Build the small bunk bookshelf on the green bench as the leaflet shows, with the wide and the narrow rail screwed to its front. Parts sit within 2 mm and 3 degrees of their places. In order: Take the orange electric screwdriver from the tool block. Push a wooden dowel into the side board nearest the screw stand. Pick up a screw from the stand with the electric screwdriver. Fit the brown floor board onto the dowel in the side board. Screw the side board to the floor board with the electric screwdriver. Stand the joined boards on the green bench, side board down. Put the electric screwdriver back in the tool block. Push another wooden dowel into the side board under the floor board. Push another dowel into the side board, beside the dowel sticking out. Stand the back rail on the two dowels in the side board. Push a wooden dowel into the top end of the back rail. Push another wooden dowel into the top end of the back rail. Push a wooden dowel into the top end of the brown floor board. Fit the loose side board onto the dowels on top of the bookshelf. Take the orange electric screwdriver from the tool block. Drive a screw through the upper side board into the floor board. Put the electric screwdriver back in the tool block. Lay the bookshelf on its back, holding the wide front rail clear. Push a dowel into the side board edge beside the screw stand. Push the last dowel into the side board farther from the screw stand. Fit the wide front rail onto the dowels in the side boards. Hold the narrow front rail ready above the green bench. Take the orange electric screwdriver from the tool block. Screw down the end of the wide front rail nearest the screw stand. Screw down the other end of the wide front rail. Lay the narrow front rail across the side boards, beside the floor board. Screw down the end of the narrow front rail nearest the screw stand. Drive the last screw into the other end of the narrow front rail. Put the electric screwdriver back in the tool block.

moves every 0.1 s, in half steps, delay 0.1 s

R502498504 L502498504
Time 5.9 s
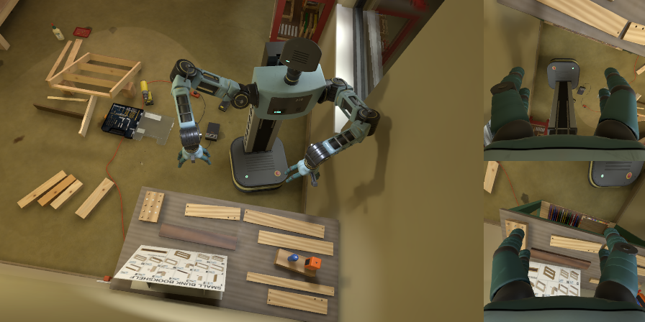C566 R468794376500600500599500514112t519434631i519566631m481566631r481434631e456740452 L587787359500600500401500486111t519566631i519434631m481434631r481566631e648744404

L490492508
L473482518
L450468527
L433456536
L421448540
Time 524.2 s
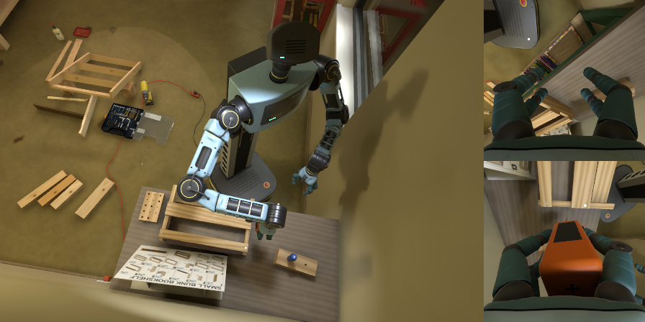C566 R551794303495600501506500600035t519479628i519530630m481497621r481489627e481742324 L601818360495598482567490427054t519535631i519464631m481464631r481535631e637778439

B511511569
B510511570
B509510567
B508509559
B507507547
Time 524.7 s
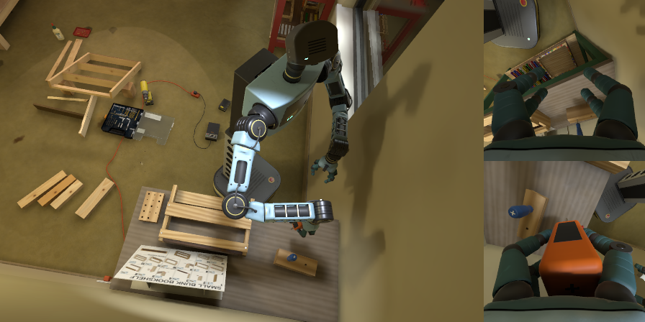C566 R591794308495600499482500598035t519479628i519530630m481497621r481489627e517742312 L625819376499598481583490445054t519535631i519464631m481464631r481535631e640778461

B505505531
B503503515
hold
hold
hold
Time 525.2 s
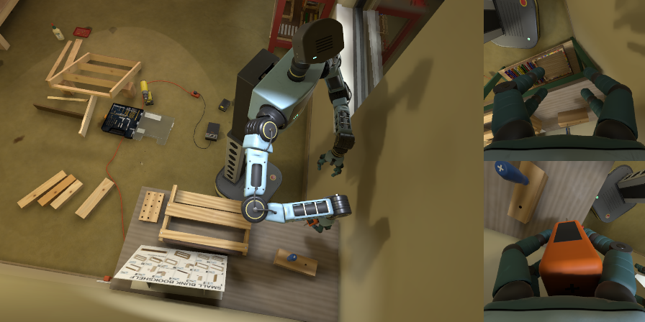C566 R600794311495600499476500597035t519479628i519530630m481497621r481489627e526742310 L631819381500598481586490450054t519535631i519464631m481464631r481535631e640778466

hold
hold
R503500481500510500500
R503502455500522500500
R504506429500534500500
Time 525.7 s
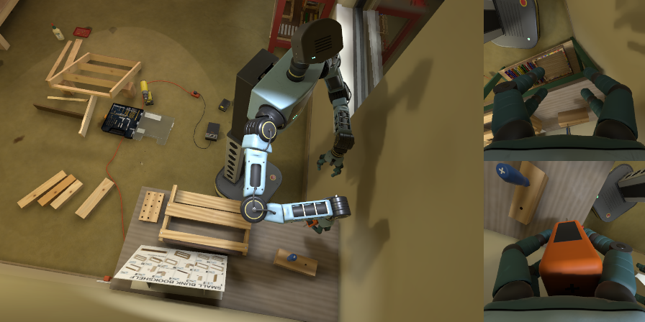C566 R600795308495600499481500598035t519479628i519530630m481497621r481489627e526742310 L631819381500598481586490450054t519535631i519464631m481464631r481535631e640778466

R506508413497540499500
R507508405497544499500
R507508400497546499500
R507508400498548501500
R507508400498548501500
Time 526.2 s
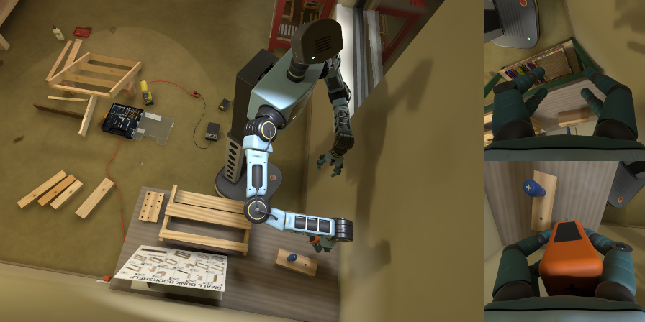C566 R602797287495600501513500599035t519479628i519530630m481497621r481489627e531742310 L631819381500598481586490450054t519535631i519464631m481464631r481535631e640778466

R507512400498548501500
R507516406497544499500
R504534429497534499500
R502546456496522500500
R499538481
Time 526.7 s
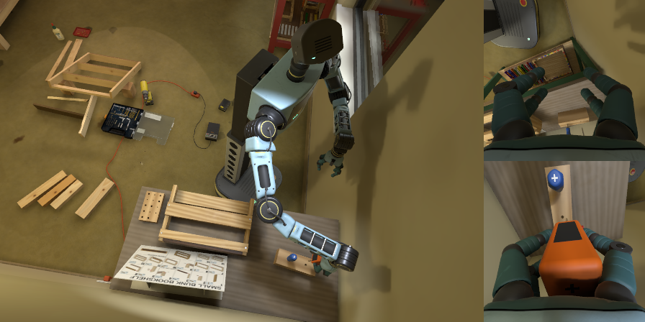C566 R603804269495600503541499591035t519479628i519530630m481497621r481489627e542743311 L631819380500598481586490450054t519535631i519464631m481464631r481535631e640778466

hold
hold
hold
hold
R497512503
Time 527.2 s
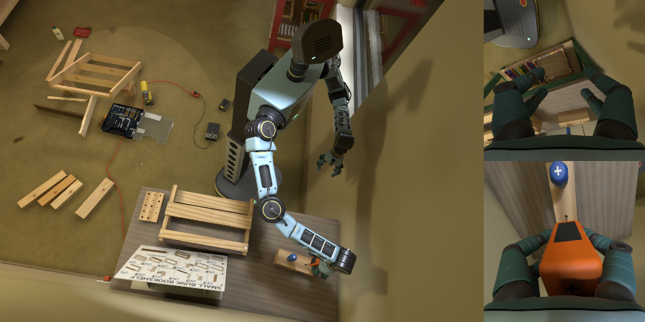C566 R603806268495600501542501591035t519479628i519530630m481497621r481489627e543744311 L631819381500598481586490450054t519535631i519464631m481464631r481535631e640778466

R494528502
R494540502
R497544503
R500544504
R500544504
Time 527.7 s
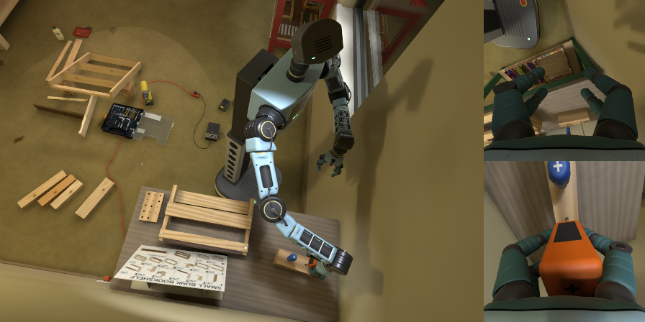C566 R602816268495600501542501591035t519479628i519530630m481497621r481489627e544746313 L631819381500598481586490450054t519535631i519464631m481464631r481535631e640778466

R498542505
R498542505m500477478
R499542503
R499540503
R497526503
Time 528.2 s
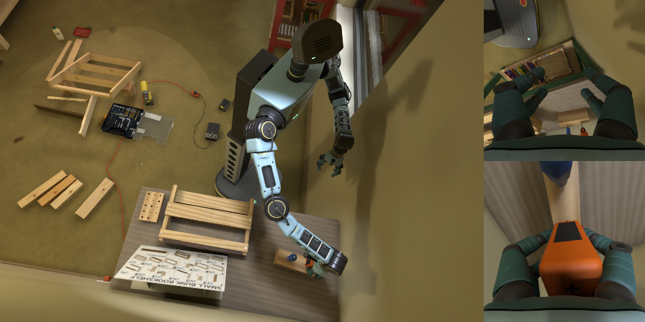C566 R602825268495600502542501591035t519479628i519530630m481497621r481489627e548750315 L631819381500598481586490450054t519535631i519464631m481464631r481535631e640778466

hold
R498500505
hold
hold
hold
R499500503t500520492i500462484m500487490r500525485
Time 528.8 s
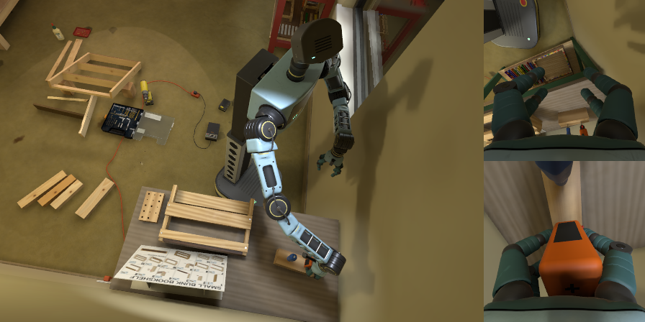C566 R602827268495600501542501591035t519479628i519530630m481497621r481489627e549750315 L631819381500598481586490450054t519535631i519464631m481464631r481535631e640778466

Rt500499500i500499500m500499500r500499500
Rt500498500i500502500m500502500r500498500
Rt500496500i500504500m500504501r500497500
Rt500489501i500509500m500521506r500485502
Rt500474502i500523500m500547509r500467503
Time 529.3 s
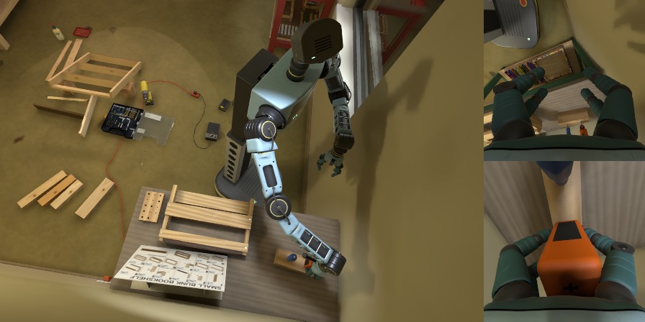C566 R602827268495600501542501591046t519473629i519536630m481503622r481482628e549750316 L631819381500598481586490450054t519535631i519464631m481464631r481535631e640778466

Rt500480502i500525499m500556505r500471502
Rt500490501i500521498m500540501r500482501
Rm500513500
Ri500499500m500497501
Ri500493501m500494502
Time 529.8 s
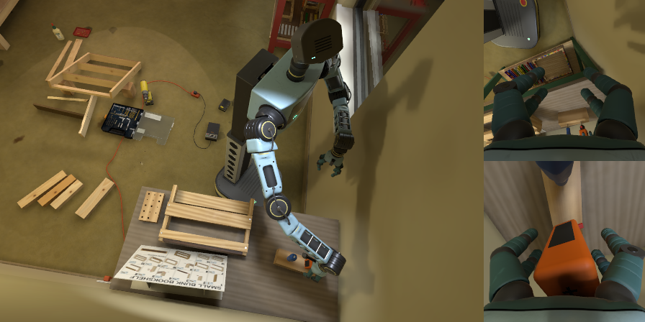C566 R602827268495600501542501591089t519454631i519559630m481549630r481454631e549750316 L631819381500598481586490450054t519535631i519464631m481464631r481535631e640778466

hold
Ri500495501
hold
Rt500499500
hold
R500492504
R500470504
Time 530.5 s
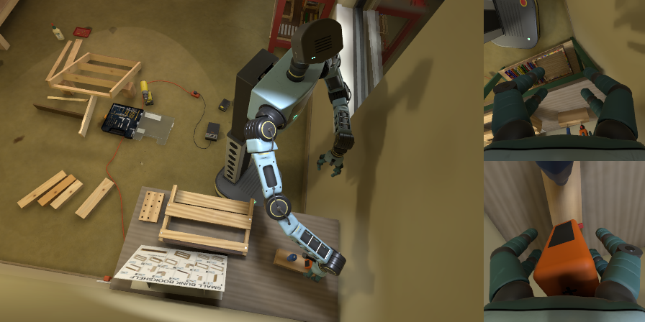C566 R602827268495600501542501591083t519454631i519553631m481546631r481454631e549750316 L631819381500598481586490450054t519535631i519464631m481464631r481535631e640778466

R500440504i500499500
R497410503i500496500
R497392503i500493500
R497392503
R500406504
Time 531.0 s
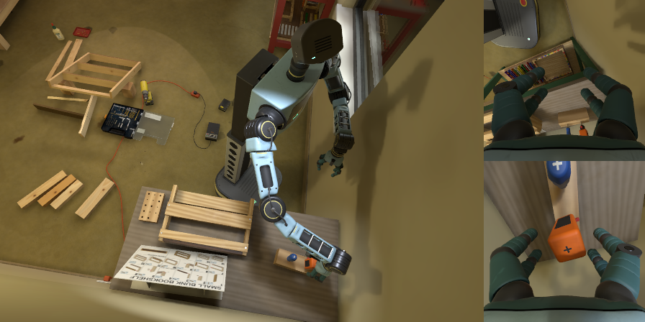C566 R602810268495600501542501591078t519454631i519548631m481546631r481454631e543745312 L630819381500598481586490450054t519535631i519464631m481464631r481535631e640778466

R500436504
hold
hold
hold
hold
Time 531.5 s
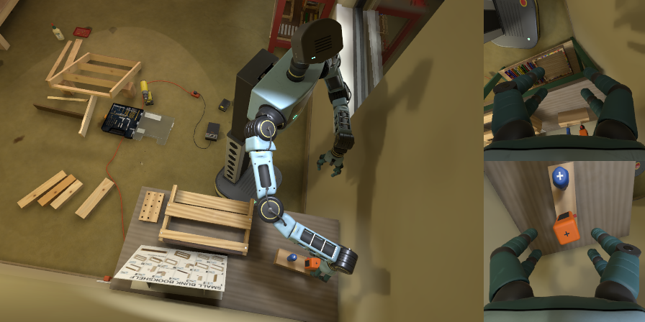C566 R602802268495600501542501591077t519454631i519546631m481546631r481454631e541742311 L631819381500598481586490450054t519535631i519464631m481464631r481535631e640778466

hold
hold
hold
hold
hold
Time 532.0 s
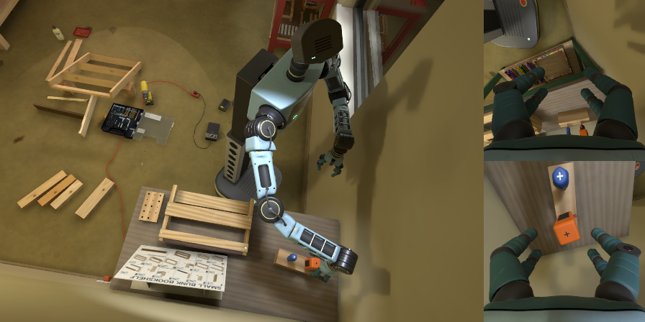C566 R602802268495600501542501591077t519454631i519546631m481546631r481454631e541742311 L631819381500598481586490450054t519535631i519464631m481464631r481535631e640778466

hold
hold
hold
hold
hold
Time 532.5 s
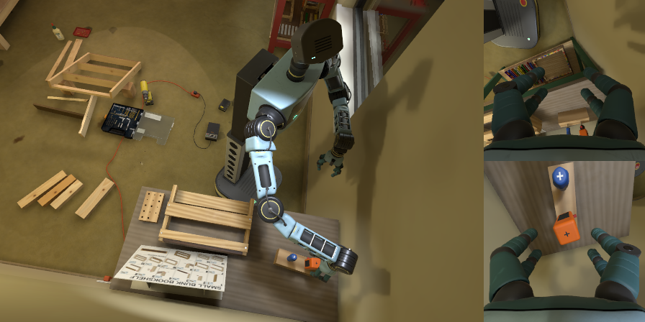C566 R602802268495600501542501591077t519454631i519546631m481546631r481454631e541742311 L631819381500598481586490450054t519535631i519464631m481464631r481535631e640778466

done
